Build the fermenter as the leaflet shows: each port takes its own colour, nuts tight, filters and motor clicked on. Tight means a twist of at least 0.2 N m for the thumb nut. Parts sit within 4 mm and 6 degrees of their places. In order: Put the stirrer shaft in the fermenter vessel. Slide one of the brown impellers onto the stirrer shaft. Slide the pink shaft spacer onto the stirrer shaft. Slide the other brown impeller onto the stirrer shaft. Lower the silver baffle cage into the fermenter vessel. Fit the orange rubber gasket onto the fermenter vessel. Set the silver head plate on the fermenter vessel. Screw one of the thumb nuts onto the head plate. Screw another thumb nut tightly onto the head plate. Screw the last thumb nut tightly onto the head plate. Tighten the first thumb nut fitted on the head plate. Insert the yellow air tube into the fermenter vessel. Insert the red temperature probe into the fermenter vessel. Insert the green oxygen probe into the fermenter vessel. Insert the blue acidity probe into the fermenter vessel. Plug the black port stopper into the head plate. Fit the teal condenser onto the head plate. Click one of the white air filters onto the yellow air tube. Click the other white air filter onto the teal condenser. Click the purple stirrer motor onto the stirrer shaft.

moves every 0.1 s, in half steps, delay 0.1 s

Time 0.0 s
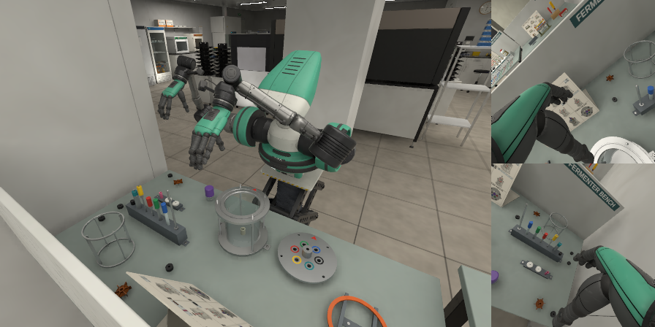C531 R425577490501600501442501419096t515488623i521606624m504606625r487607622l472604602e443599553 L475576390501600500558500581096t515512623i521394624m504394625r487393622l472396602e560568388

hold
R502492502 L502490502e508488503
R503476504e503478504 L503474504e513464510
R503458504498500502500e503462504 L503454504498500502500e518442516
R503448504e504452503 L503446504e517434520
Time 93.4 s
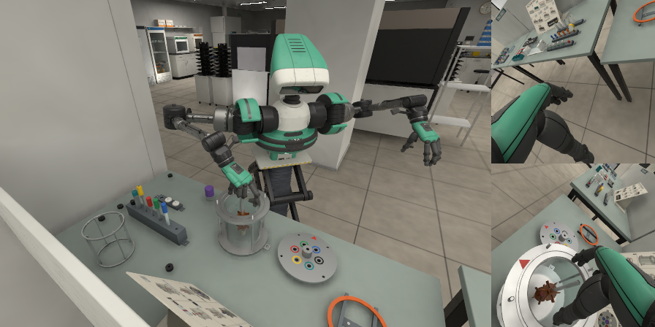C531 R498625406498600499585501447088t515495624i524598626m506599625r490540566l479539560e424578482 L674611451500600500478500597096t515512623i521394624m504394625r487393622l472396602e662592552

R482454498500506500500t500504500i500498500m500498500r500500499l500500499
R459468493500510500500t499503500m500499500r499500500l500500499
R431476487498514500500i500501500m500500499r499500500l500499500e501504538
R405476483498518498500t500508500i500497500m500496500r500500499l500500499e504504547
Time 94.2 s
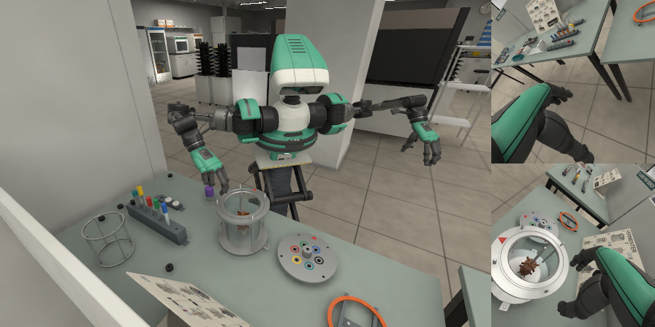C531 R472611401500600498574499433067t515508625i524590626m506589625r490540566l478539560e425578494 L674611451500600500478500597096t515512623i521394624m504394625r487393622l472396602e662592552

R374496479498524500500
R374498477498524500500
R376504480498524500500
R376512480498524500500
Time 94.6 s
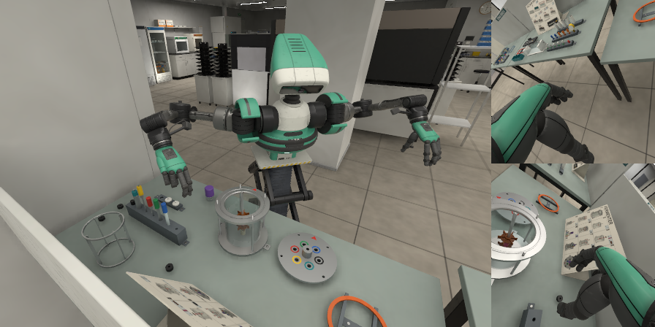C531 R445609396500600496561497421066t515507625i524588626m506588625r490540566l478539560e425578497 L674611451500600500478500597096t515512623i521394624m504394625r487393622l472396602e662592553

R376518480496524499500
R376522478496522499500
R378528478498522500500
R380532478498522498500
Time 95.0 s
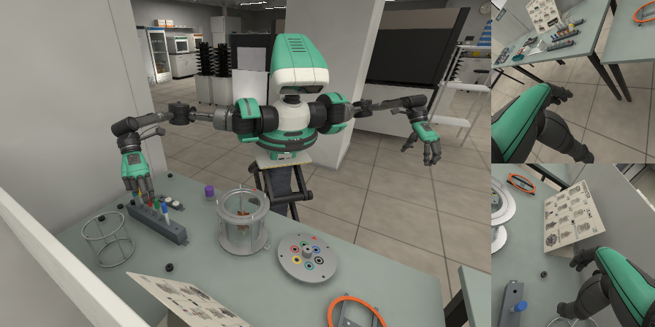C531 R418612392501600494547494412066t515507625i524588626m506588625r490540566l478539560e425579494 L674611451500600500478500597096t515512623i521394624m504394625r487393622l472396602e662592553

R382534478498520500500
R384536479498520500500
R398536480498518500500
R418532483498516500500
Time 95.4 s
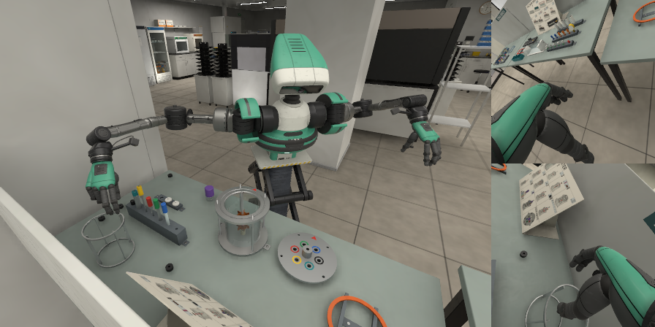C531 R393619388503600493533492406066t515507625i524588626m506588625r490540566l478539560e424580484 L674611451500600500478500597096t515512623i521394624m504394625r487393622l472396602e662592553

R445528487498512502500
R473530492500508502500
R493524495500504502500
hold
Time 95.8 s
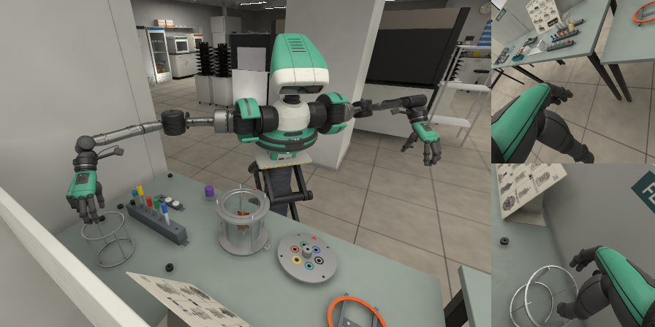C531 R380626385503600492524491403066t515507625i524588626m506588625r490540566l478539560e424581475 L674611451500600500478500597096t515512623i521394624m504394625r487393622l472396602e662592553

hold
R500500500
hold
R500510502
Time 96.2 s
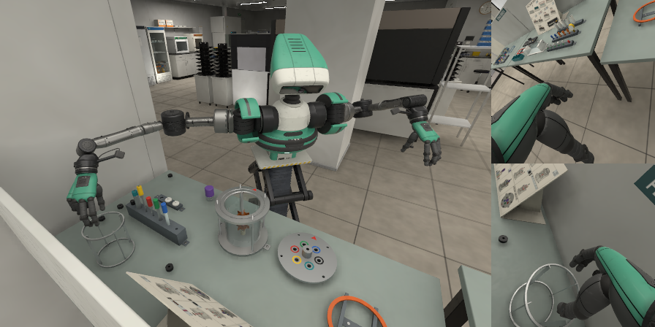C531 R380628385502600492524491403066t515507625i524588626m506588625r490540566l478539560e424582475 L674611451500600500478500597096t515512623i521394624m504394625r487393622l472396602e662592553

R499530506500502500500
R497546508
R497556506
R499556504
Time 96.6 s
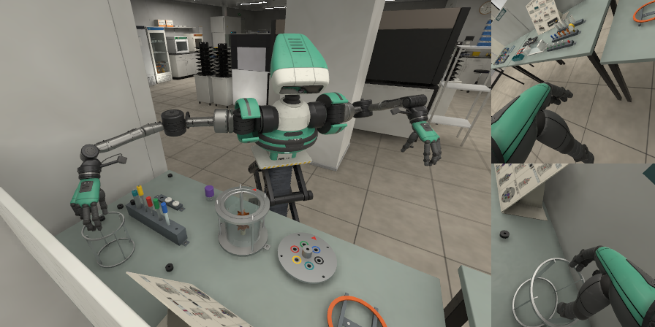C531 R380635386502600492523491403066t515507625i524588626m506588625r490540566l478539560e424582476 L674611451500600500478500597096t515512623i521394624m504394625r487393622l472396602e662592553

R500548502
R500532502
R500514500
hold
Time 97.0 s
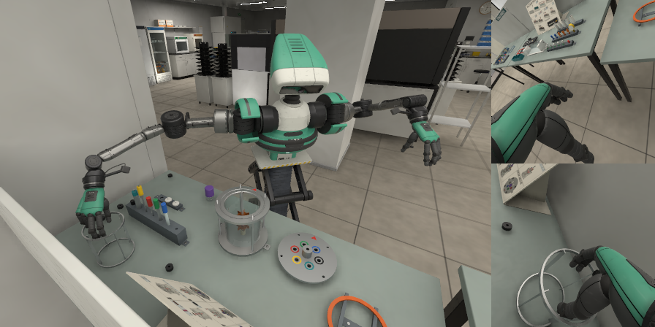C531 R380644387502600492523491403066t515507625i524588626m506588625r490540566l478539560e424583475 L674611451500600500478500597096t515512623i521394624m504394625r487393622l472396602e662592553

hold
Rt500496500i500503500m500503500
Rt500491500i500509500m500509500
Rt500486500i500514500m500514500
Rt500488499i500512499m500513500
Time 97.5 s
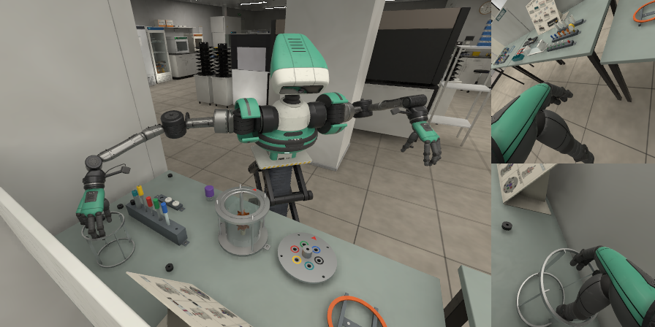C531 R380644386502600492523491403076t515502625i524594626m506592625r490540566l478539560e424583475 L674611451500600500478500597096t515512623i521394624m504394625r487393622l472396602e662592553

Rt501487497i500507499m500515499
Rt501488496m500515498
Rt502486496m500516497
Rt502483495m500518497
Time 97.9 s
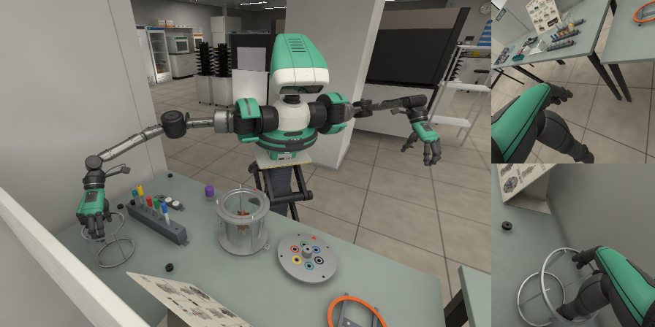C531 R380644386502600492523491403084t514500626i524604625m506595627r490540566l478539560e424583475 L674611451500600500478500597096t515512623i521394624m504394625r487393622l472396602e662592553

Rt502480494m500520496
Rt502479493m500522496
Rt502478493m499524495
Rt502477493m499526494
Rt504476492m499527493
Rt504476492m499529492
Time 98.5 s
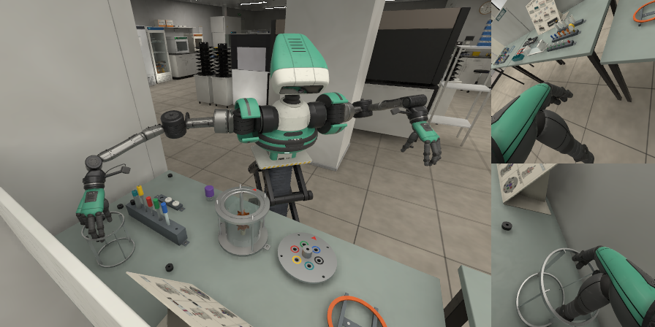C531 R380644386502600491523491403085t515499625i524604625m507595627r490540566l478539560e424583475 L674611451500600500478500597096t515512623i521394624m504394625r487393622l472396602e662592553

Rt503476491m498531491
Rt502474490m498532490
Rm498534489
Rt500473490m498535488
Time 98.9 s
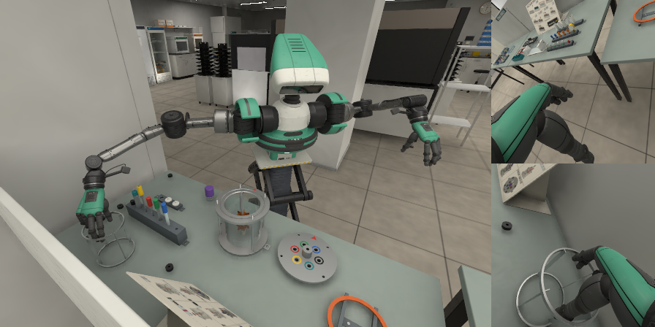C531 R380644386502600491523491403086t516499625i524604625m506595627r490540566l478539560e424583475 L674611451500600500478500597096t515512623i521394624m504394625r487393622l472396602e662592553

Rt503473490m498536487
Rt497473489m498536487
Rt502471488
Rt502470488
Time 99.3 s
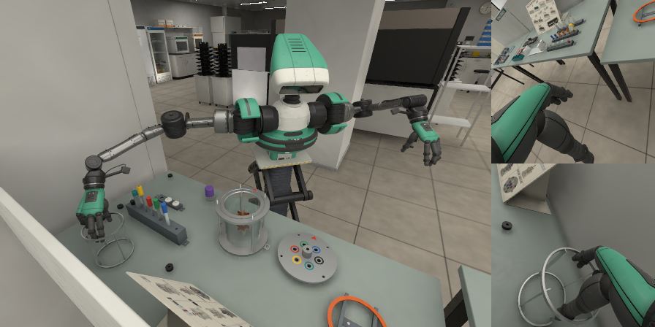C531 R380644386502600492523491403087t514499625i524604625m506598627r490540566l478539560e424583475 L674611451500600500478500597096t515512623i521394624m504394625r487393622l472396602e662592553

Rt503470488m499535488
Rt502470487m499535487
Rt500470487
R500492500m499535487
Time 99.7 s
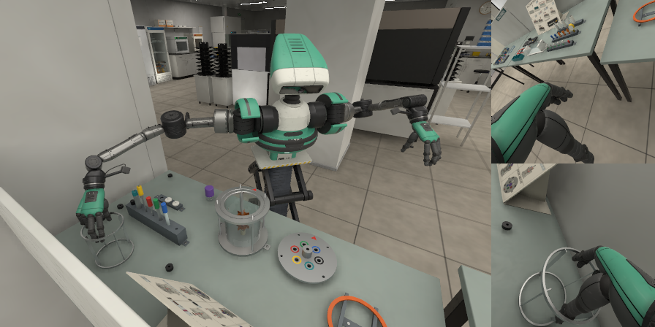C531 R380644386502600492523491403092t512495624i524604625m506599627r490540566l478539560e424583475 L674611451500600500478500597096t515512623i521394624m504394625r487393622l472396602e662592553

R500484500t502472487
R504474501500496500500t505471487
R508466499500490500500t506472488
R517450496500484500500m499535487
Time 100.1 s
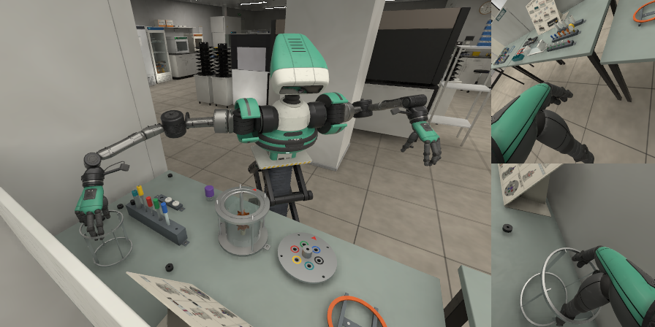C531 R380640386502600492525491404094t511493624i524604625m506599627r490540566l478539560e424583475 L674611451500600500478500597096t515512623i521394624m504394625r487393622l472396602e662592553

R527436495500480500500t504476490m499535487
R539426495502474502500t504477490
R549420496502468502500t504476491m499535487
R563416496502464500500t503476491e501500490
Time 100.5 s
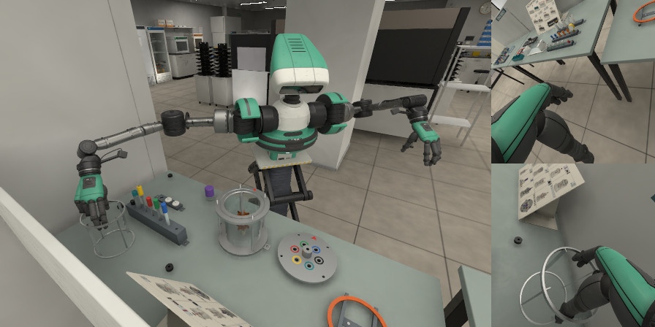C531 R386627385502600493541492409092t513495625i524604625m506600627r490540566l478539560e424582475 L674611451500600500478500597096t515512623i521394624m504394625r487393622l472396602e662592553

R573414498502464498500t503476491
R583416499502464500500
R588418504500464500500t503471489
R594424508500464498500t502471489
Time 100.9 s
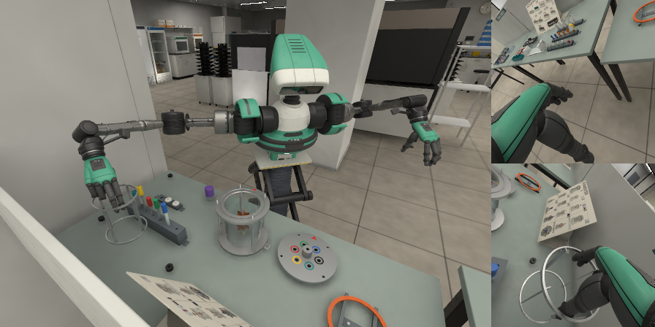C531 R402609385503600494563494423088t514500626i524604625m507601627r490540566l478539560e424581473 L674611451500600500478500597096t515512623i521394624m504394625r487393622l472396602e662592552

R597430511502462498500
R601436513502462498500t503470489m498532487
R605442514500462498500t503471489
R609448518500462498500
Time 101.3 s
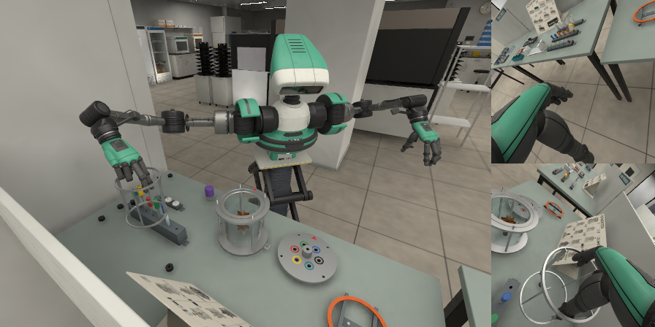C531 R423595388504600496581494442088t513500626i524604625m506601627r490540566l478539560e424580472 L674611451500600500478500597096t515512623i521394624m504394625r487393622l472396602e662592552

R610454521502462498500
R612460523502462498500
R614466523501462496500t503472489
R616474523501460496500
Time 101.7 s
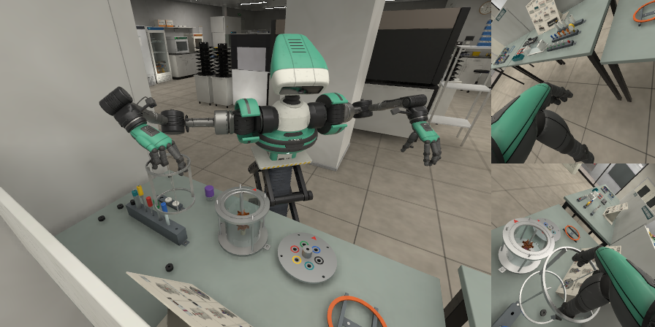C531 R446586392505600498594495467088t514499626i524604625m506601627r490540566l478539560e425580470 L674611451500600500478500597096t515512623i521394624m504394625r487393622l472396602e662592552

R616480525501460496500t502472489
R615486527501462496500
R613492527501464496500
R607498526503466496500t501472490
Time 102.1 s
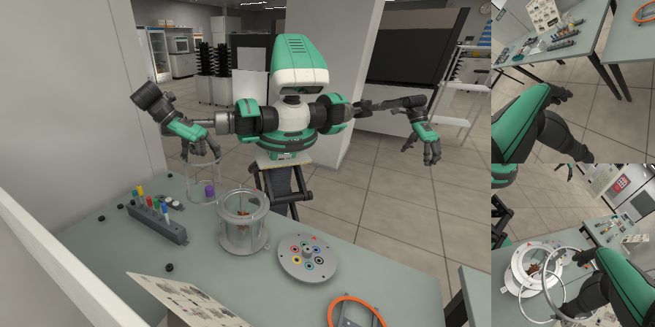C531 R469582398507600499600493494088t514499626i524604625m506601627r490540566l478539560e426580465 L674611451500600500478500597096t515512623i521394624m504394625r487393622l472396602e662592552

R602502524501468496500t502472490
R588504520500474498500
R574506518500480498500
R557506514501484496500
